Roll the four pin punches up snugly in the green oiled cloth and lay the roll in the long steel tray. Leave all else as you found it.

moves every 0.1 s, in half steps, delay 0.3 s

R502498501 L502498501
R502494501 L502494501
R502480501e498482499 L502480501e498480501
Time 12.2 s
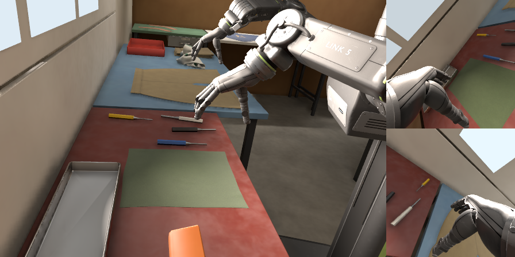C525 R517553517500600500401500516081t513490603i518589604m503590605r489590602l476588586e597508565 L520556392500600500599500484081t513510603i518411604m503410605r489410602l476412586e589523328

R502460499e498464499 L502460499e498462501
R502444499e498448499 L502444499e498446501
R504440499e499444498 L504438499e498442501
R502442501e499446498 L502442499e498444501
R502454501e498450501 L502454501e498450501
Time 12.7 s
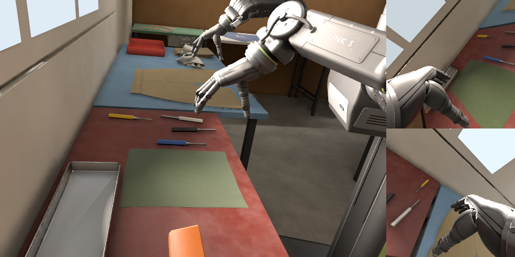C525 R517549517500600500401500516081t513490603i518589604m503590605r489590602l476588586e597505565 L520552393500600500599500484081t513510603i518411604m503410605r489410602l476412586e589520328

R502472501e498466501 L502472501e498464501
R502488499
hold
hold
hold
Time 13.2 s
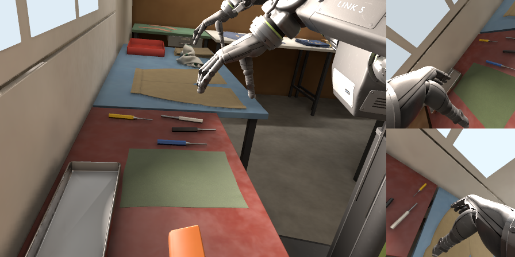C525 R517539517500600500401500516081t513490603i518589604m503590605r489590602l476588586e597494565 L521542393500600500599500484081t513510603i518411604m503410605r489410602l476412586e589509328

hold
B501502503
B507510514
B516523531
B524535548
B529544559
B531548564
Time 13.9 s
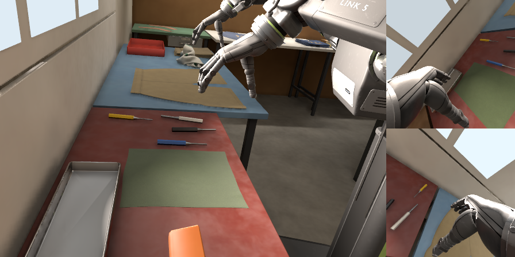C525 R516539515500600500401500515081t513490603i518589604m503590605r489590602l476588586e594494563 L521541390500600500599500485081t513510603i518411604m503410605r489410602l476412586e589508326

B530546561
B525538552
B518527537
B509513519
hold
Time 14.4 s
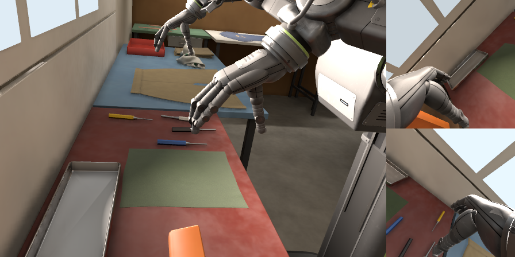C525 R487539466501600500400501495081t513490603i518589604m503590605r489590602l476588586e555494531 L517542346501600500600499505081t513510603i518411604m503410605r489410602l476412586e598509298

hold
hold
L498502494
hold
hold
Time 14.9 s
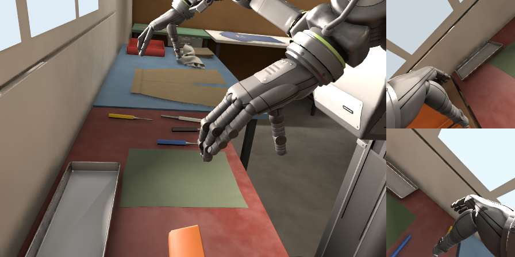C525 R481539451500600500401500488081t513490603i518589604m503590605r489590602l476588586e544494519 L520541333500600500599500512081t513510603i518411604m503410605r489410602l476412586e603508290

hold
hold
hold
Ri499500500m500489500r500496501
Ri497500500m500467492r500476499l501487505
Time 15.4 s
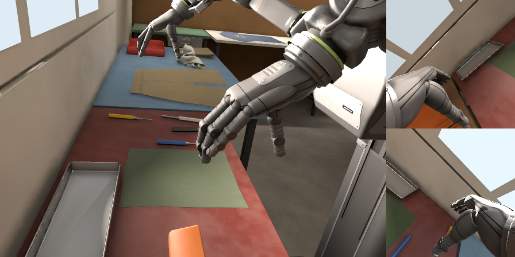C525 R481539450500600500401500488081t513490603i518589604m503590605r489590602l476588586e544494519 L519542332500600500599500512081t513510603i518411604m503410605r489410602l476412586e603508290

Ri496500500m501452473r501449481l504461502
Ri496500500m502460461r502450459l506447481
Rm502479466r503470456l505459462
Rl503483464
Rm500499493l501498482
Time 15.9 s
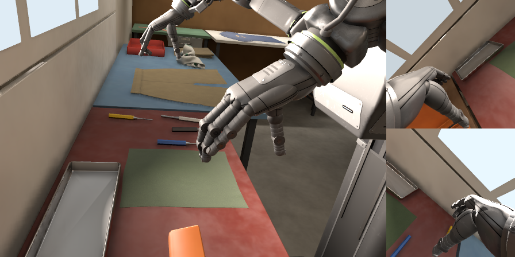C525 R481539451500600500401500488071t513490603i515589604m503557597r488563601l477573591e544494519 L519542332500600500599500512081t513510603i518411604m503410605r489410602l476412586e603508290

Rr500501497
R502504501500504500500t500504501i500495501r500500498l500501497
R506514500500512500500t500508500i500490497r500500499l500501497
R510530499500526500500t500511496i500488491
R516550498500544500500t500513490i500491489e480492472
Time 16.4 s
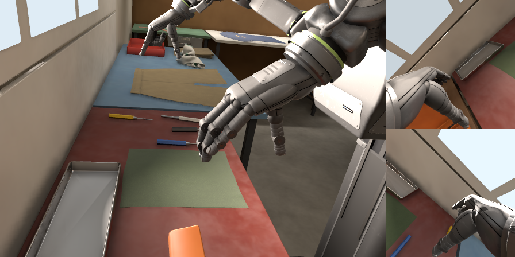C525 R481539451500600500401500488060t513489603i513588604m505536563r492534557l482532553e544494519 L519542332500600500599500512081t513510603i518411604m503410605r489410602l476412586e603508290

R521568494500558500500t500512487i500491488e475472453
R523578494500568500500t500512490i500490494e474454432
R526580495500572500500t500502499i500499500e470452417
R524580498501572502500t500506499i501494497m500500499r500500499l500500499e467458405
R524580498502572501500t500504499i500498499m501500500r500501500l501500500e466462393
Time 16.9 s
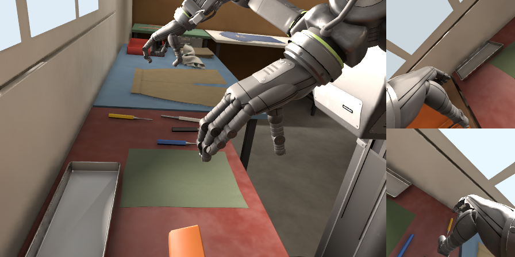C525 R483547450500600500401501511036t513506596i513571595m505537562r492534555l482533550e541492515 L519541332500600500599500512081t513510603i518411604m503410605r489410602l476412586e603508290

R524582498502572499500t500510496i501490496m500500499r500500499l500500499e463476390
R524582498500572500500t500500498i500500501m500500501r500500501l500500501e463494392
R526582497500572500500t500501499i500497500m499500500r500499500l500499500e463512400
R524582498500572500500t500498500i499504501m500500501r500500501l500500501e466524403
R524580498500572500500i500502500e466540418
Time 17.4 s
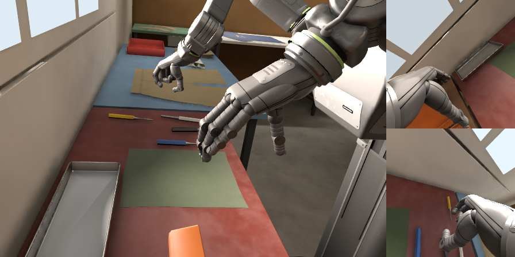C525 R488565449500600500420500561022t513515591i514562591m505537562r492534555l482533550e534483495 L519541332500600500599500512081t513510603i518411604m503410605r489410602l476412586e603508290

R524576498500570500500
R522570498500562500500
R518558499500550500500
R515544500500536500500
R510526499500524500500
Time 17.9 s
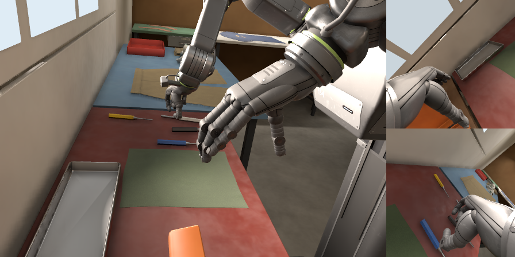C525 R493583448500600500464500593022t513516590i514563591m505537563r492534556l482533550e526489476 L519542332500600500599500512081t513510603i518411604m503410605r489410602l476412586e603509290

R506514500
hold
hold
hold
hold
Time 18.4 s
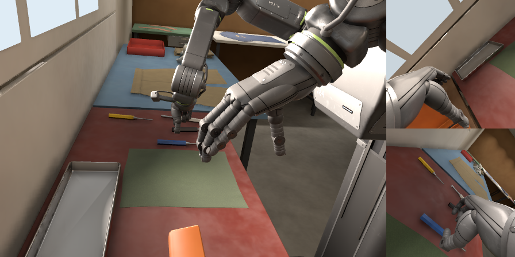C525 R495593447500600500491500600022t513516590i514563591m505537563r492534556l482533551e523497472 L519542332500600500599500512081t513510603i518411604m503410605r489410602l476412586e603509290

hold
R503498503
hold
R503498503
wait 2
R504508499500506500500
R505520495500508500500
R505532495500508500500
R503536497
R502534499
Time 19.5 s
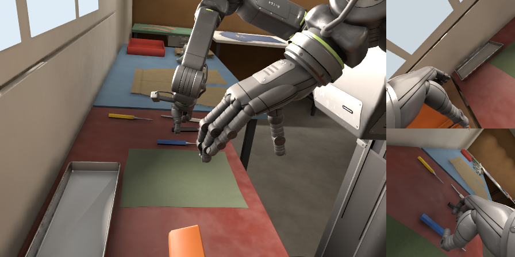C525 R496593448500600500491500600022t513516590i514563591m505537563r492534556l482533551e523497472 L519542332500600500599500512081t513510603i518411604m503410605r489410602l476412586e603509290

R502528501
R502518501
hold
hold
hold
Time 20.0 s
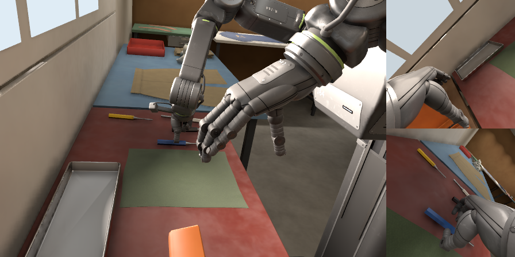C525 R496600446501600500495500600022t513516590i514563591m505537563r492534556l482533551e521503469 L519542332500600500599500512081t513510603i518411604m503410605r489410602l476412586e603509290

hold
R501504502
R499508502
R499512502
R500512500
R500512500
R502512501
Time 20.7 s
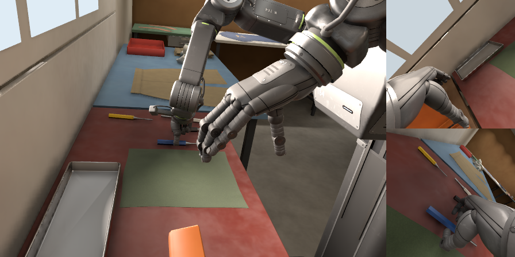C525 R496602446500600500495500600022t513516590i514563591m505537563r492534556l482533551e521504469 L519542332500600500599500512081t513510603i518411604m503410605r489410602l476412586e603509290

R502514501
R502514501
R501514502
R501512502
R501498502
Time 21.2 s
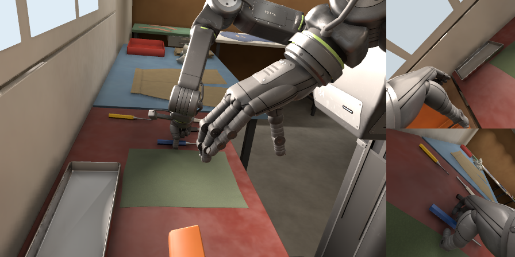C525 R496605446500600500495500600022t513516590i514563591m505537563r492534556l482533551e520507468 L519542332500600500599500512081t513510603i518411604m503410605r489410602l476412586e603509290

hold
Rt500499501i499501502
hold
hold
hold
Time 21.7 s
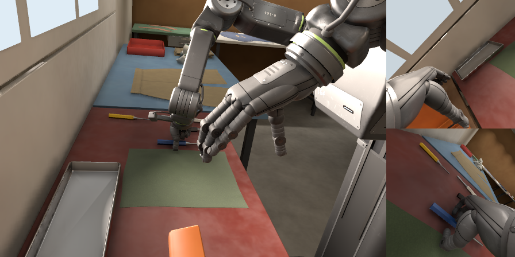C525 R496606446500600500495500600022t513515590i514563591m505537563r492534556l482533551e520507468 L519542332500600500599500512081t513510603i518411604m503410605r489410602l476412586e603508290

R502500501t501503500i500497501
R502500501499500502500t501505500i501495500
hold
Rt501504500i501495500
Rt500502500i500495500
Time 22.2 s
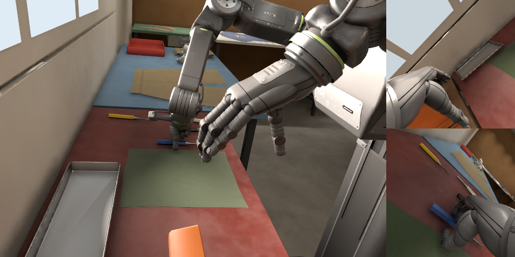C525 R496605446500600500495500600021t513516591i514562592m505537563r492534556l482533551e520507468 L519542332500600500599500512081t513510603i518411604m503410605r489410602l476412586e603508290

Rt500502500
Rt500502500i500495501
Rt500503500i500495501
Rt501504500i501495500
Rt500504500
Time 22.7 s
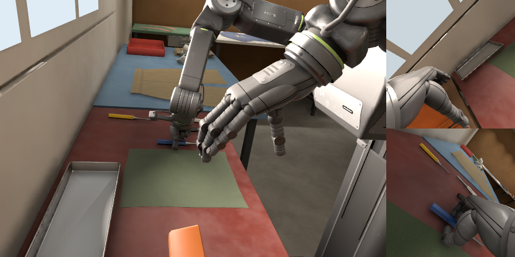C525 R496606446499600500495500600012t514521591i514555591m505537563r492534556l482533551e520507468 L519542332500600500599500512081t513510603i518411604m503410605r489410602l476412586e603509290

Rt500504500i500501500
Rt500499499i500499499
Rt500502498i500495498m500500499r500500499l501500499
Rt500504497i501492496m500500497r500500497l501500498
R502500501t501507497
R502500501t501507497i501493497m500500497l501500498
